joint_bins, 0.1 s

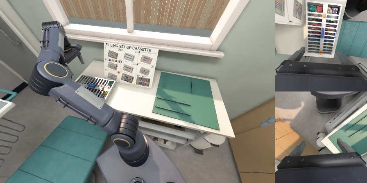R joints -16 13 10 77 -20 99 25, 412 -166 310, 0 0 -100, 0 100 0, 110. L joints -47 -31 -98 53 -42 98 55, 32 717 212, 0 0 -100, -79 -61 0, 110. Torso joints 414. Base. Head 52 52. Camera 18 61 621, 39 49 -78, 78 -62 0

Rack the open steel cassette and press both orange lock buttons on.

done
